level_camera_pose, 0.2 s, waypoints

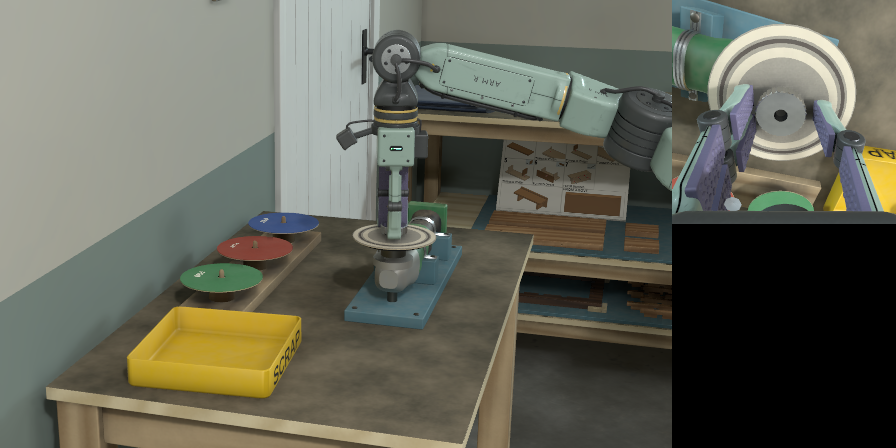R 89 459 1532, 0 100 0, -1 0 -100, 48. Base. Camera 604, 0 29 96, 100 -1 0
R522615633500600500499500400048 B500500500

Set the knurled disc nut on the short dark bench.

R522615633500600500452500412048
